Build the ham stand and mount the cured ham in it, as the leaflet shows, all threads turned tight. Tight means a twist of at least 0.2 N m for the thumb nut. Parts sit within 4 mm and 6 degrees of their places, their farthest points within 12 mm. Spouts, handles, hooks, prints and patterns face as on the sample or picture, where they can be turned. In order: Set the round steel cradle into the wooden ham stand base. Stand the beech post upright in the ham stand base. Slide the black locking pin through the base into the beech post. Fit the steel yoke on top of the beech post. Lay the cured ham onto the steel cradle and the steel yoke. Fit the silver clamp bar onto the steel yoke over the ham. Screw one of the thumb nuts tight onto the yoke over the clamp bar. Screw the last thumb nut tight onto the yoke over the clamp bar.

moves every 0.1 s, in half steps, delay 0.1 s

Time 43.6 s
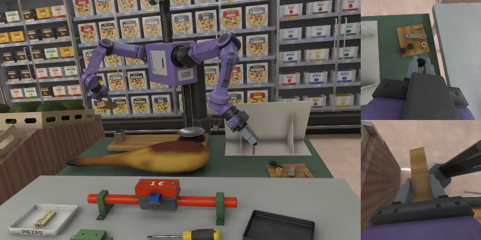C517 R378594694524582552596472501045e378508738 L565606518559576473456502410020e557514596

R521490431468472484500 L402480597506454507500e493490497
R523490431468474482500 L403482600505454509500e492494494
R522490433470474483500 L403482600503456508500
R522488433468474482500 L403484600501456507500
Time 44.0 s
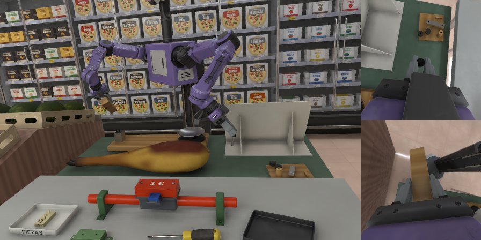C517 R382592681525589539590464524045e378510736 L547602535561579491482503402020e557512596

R522488433468472482500 L401488601499456508500
R521488435468472482500 L401490601499456508500
R521488435468472482500 L402492602497456507500
R522490438468474482500 L402492602497456507500e493514491
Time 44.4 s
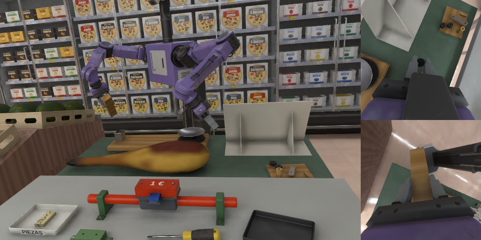C517 R387590668530592525579461548045e378513733 L528599555556582508511502401020e556514595

R522490438468474482500 L402496602494458508500
R521492440468474482500 L402496602494458508500
R521490440468472482500 L402500602492458509500
R522492442468472482500 L402502602490458509500
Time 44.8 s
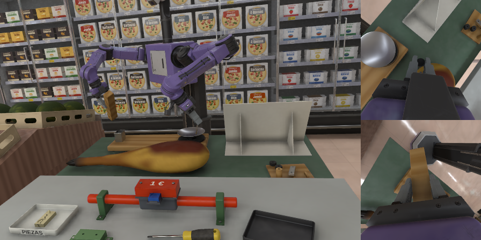C517 R390589658536592514567464565045e378517731 L512598570550585517533499406020e555517593

R522492444468472484500 L402506602487460510500
R523494445468474482500 L402506602487460510500
R521496446468474482500 L405508601486462512500
R522498448468474482500 L405510601485462511500
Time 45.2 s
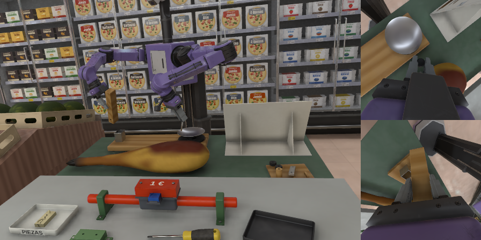C517 R395588646545589502548473583045e379523726 L493598590539590521558494419020e550525589

R522500448467474481500 L405514601482462512500
R523500451467474481500 L403516600482462512500
R522502453468474482500 L403518600481462514500
R521502457469474485500 L404520598479464515500
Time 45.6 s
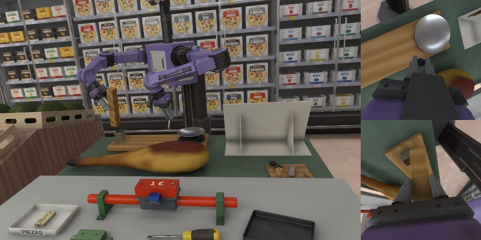C517 R398588638554584494533485593045e381527723 L478600606530594519573490432020e543530584

R517502466477480488500 L406522599478464517500e406566475
R513500475482486490500 L407524597474466520500e391576484
L409528596474466521500e385582495
L410530590474468521500e373578507
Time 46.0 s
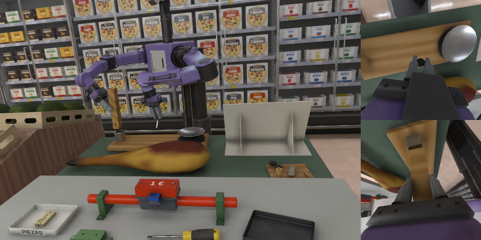C517 R402589631563577489519499598045e383532718 L459605624516598509588490454020e521545579

R500498500498500499500 L414530585473470523500e373572518
L415530581472470525500
L420530575471472527500
L425532570471476527500
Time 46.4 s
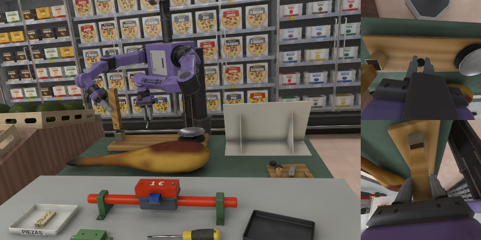C517 R402589630563577488518500598045e383533718 L444610639503600493596496473020e498557583

L430532564470478529500
L432532558470480531500
L437530551471482533500
L442530545473484534500
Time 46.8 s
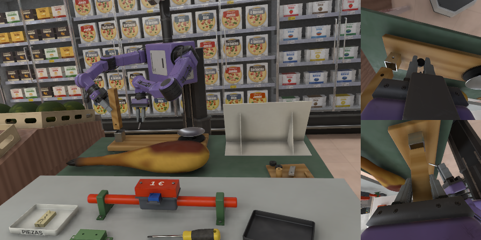C517 R402589630563577488518500598045e383532718 L433615649490597477599506485020e482561590

L445528537474486535500
R502496501 L449528533474488535500
L451526527475490537500
L456524522477492538500
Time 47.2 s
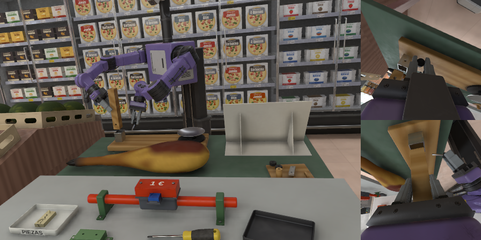C517 R402589630563577488518500598045e383532718 L421622656472586457596527492020e465563604

L458522517478492541500
L462522512478494541500
L466520507480496542500
L471518503484498539500
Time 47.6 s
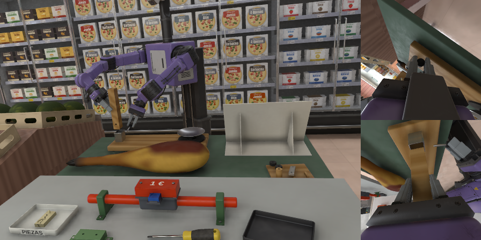C517 R402589630563577488518500598045e383532718 L414626659455569444587549491020e457563613

L478514501487500531500
L485510500491500522500
L493504501495500513500
hold
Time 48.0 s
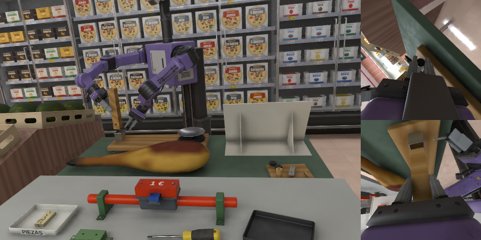C517 R402589630563577488518500598045e383532718 L410628659444556439577563487020e455564617

L500500500
L500500500
hold
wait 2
R501506503
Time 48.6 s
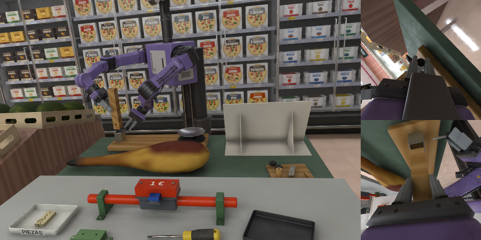C517 R402589630563577488518500598045e383532718 L409629659443554438575564486020e455564618

R501512503
R501522503499500497500
R500526500
R502528501
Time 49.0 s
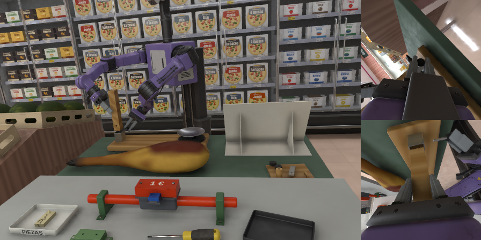C517 R402592631564576488519500598045e383534718 L409629659443554438575564486020e455564618

R502526501
R499522502
R499522502
R500526500
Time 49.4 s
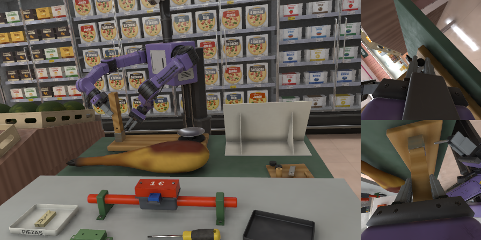C517 R402595631564576487519501598045e384536718 L410628659443554438575564486020e455564618

R501526498
hold
hold
R502512501
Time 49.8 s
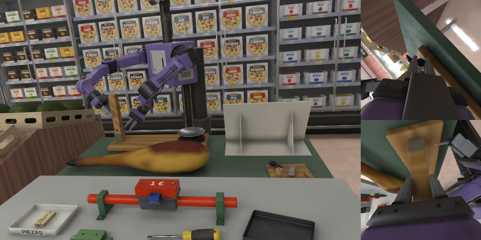C517 R402597631565575488518500598045e384537717 L409629659443554438575564486020e455564618

hold
hold
R500516500
R500522500
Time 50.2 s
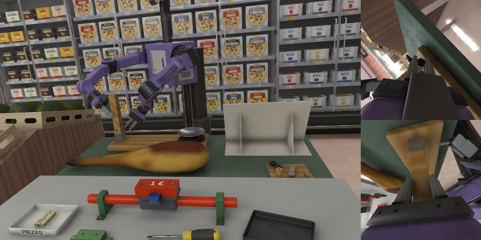C517 R402597631564576488519500598045e384537717 L410628659443554438575564486020e455564618

R500534500
R502544501
R502550501
R503552499
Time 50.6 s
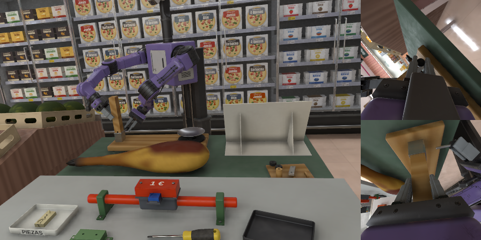C517 R402602631564575487519501598045e385540717 L410628659443554438575564486020e455564618

R501550498
R502548501
R502540501
R502532501
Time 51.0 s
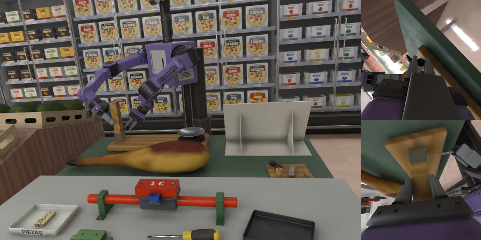C517 R402607631565575488519500598045e386543715 L410628659443554438575564486020e455564618

hold
hold
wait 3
R500528500 L497500492
R500526500 L495500485
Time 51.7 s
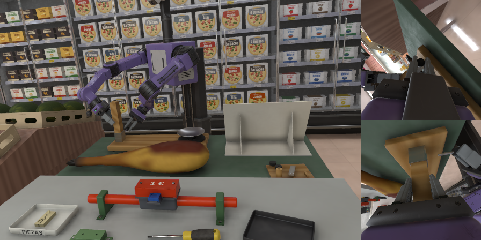C517 R402607631565575488519500598045e387543715 L410628660443554438575565486020e455564618

R500520500 L494500473
R499514502 L493502466
R499512502 L494502463500502500500
R499510502 L493500466
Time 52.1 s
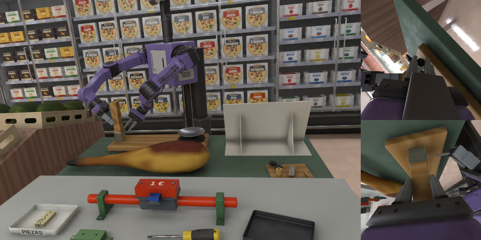C517 R402607631565575488519500598045e386543716 L409628655443554438575564486020e457564614

R499508502 L495500472
L495500476
L496500479
L495500481
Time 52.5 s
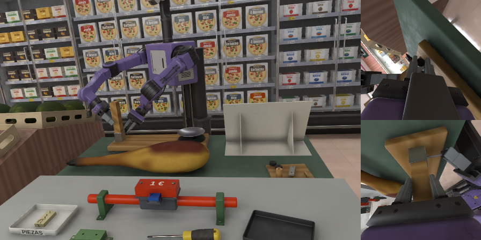C517 R402607631565575488519500598045e386543716 L408628650442554439575565485020e460563610

L495500481
L494502482500498500500
L495502485
hold
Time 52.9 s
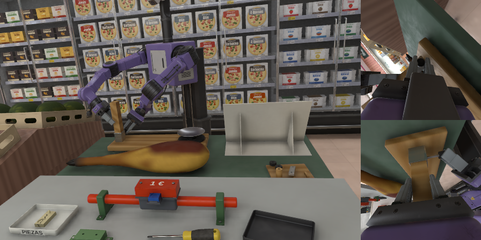C517 R402607631564576487519501598045e386543716 L408628649442554439575564486020e461563608

hold
hold
L497502488
L496502483
L493502475
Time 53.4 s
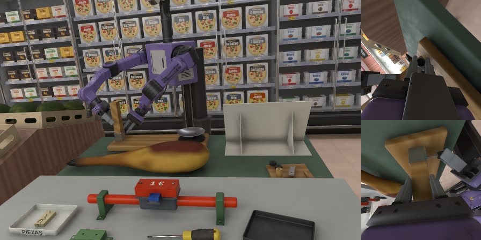C517 R402607631564576487519501598045e386543716 L408628648442554439575565486020e461563608

L494502469
L492502462
L491502459
L491502459
